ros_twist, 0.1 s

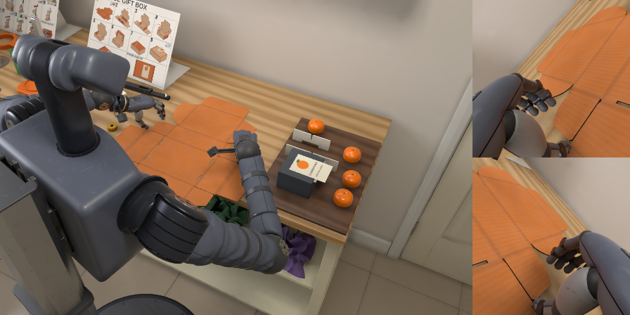R 587 38 825, 23 21 -95, 70 65 31, 51, tips 14 15 124, 21 80 125, 4 80 125, -12 81 122, -28 82 109. L 511 370 825, 30 -8 -95, -91 28 -31, 51, tips 15 -14 124, 21 -80 125, 4 -80 125, -12 -81 122, -28 -83 109. Base. Camera -226 -604 1815, 56 45 -70, 64 -77 2

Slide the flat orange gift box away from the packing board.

right_twist: {linear: {x: -0.058, y: -0.015, z: 0.009}, angular: {x: 0.00, y: 0.00, z: 0.00}}
right_gripper: {position: 0.055}
right_thumb: {thumb_x: 0.000, thumb_y: 0.000, thumb_z: 0.000}
right_index: {index_x: 0.000, index_y: 0.000, index_z: 0.000}
right_middle: {middle_x: 0.000, middle_y: 0.000, middle_z: 0.000}
right_ring: {ring_x: 0.000, ring_y: 0.000, ring_z: 0.000}
right_little: {little_x: 0.000, little_y: 0.000, little_z: 0.000}
left_twist: {linear: {x: -0.055, y: -0.017, z: -0.001}, angular: {x: 0.00, y: 0.00, z: 0.00}}
left_gripper: {position: 0.055}
left_thumb: {thumb_x: 0.000, thumb_y: 0.000, thumb_z: 0.000}
left_index: {index_x: 0.000, index_y: 0.000, index_z: 0.000}
left_middle: {middle_x: 0.000, middle_y: 0.000, middle_z: 0.000}
left_ring: {ring_x: 0.000, ring_y: 0.000, ring_z: 0.000}
left_little: {little_x: 0.000, little_y: 0.000, little_z: 0.000}
cmd_vel: {linear: {x: 0.000, y: 0.000}, angular: {z: 0.00}}
